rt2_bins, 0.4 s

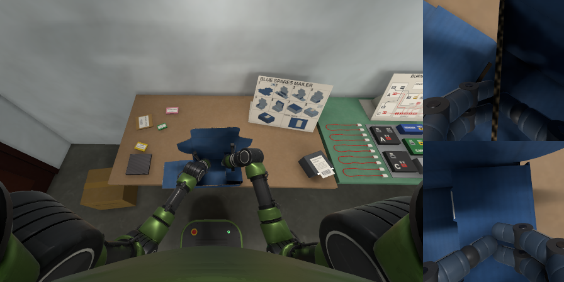R 439 -105 931, 28 -9 -96, 2 -100 9, 0, tips 0 -5 140, 12 7 143, -12 6 142. L 457 76 841, 30 27 -92, 51 -85 -8, 0, tips 0 10 145, 12 -5 147, -12 -4 143. Base. Head 0 60. Camera 95 -1 1771, 50 0 -87, 0 -100 0

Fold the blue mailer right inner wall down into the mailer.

0 128 114 126 133 129 129 181 128 114 131 128 136 129 128 136 130 128 128 128 128 128 128 254 128 128 128 128 128 128 128 128 128 128 128 128 128 128
